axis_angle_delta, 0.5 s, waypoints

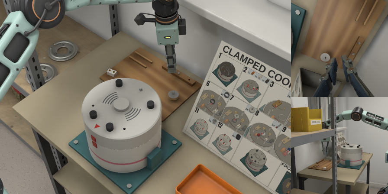R 705 67 830, 8 -7 -99, 68 73 0, 16. Base. Camera 43 -602 1754, 42 51 -75, 76 -65 -2

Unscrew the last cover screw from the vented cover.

position: -8.6 -3.3 8.4; rotation: 0.05 0.02 -1.00 58.3
base: 0.0 0.0 0.0
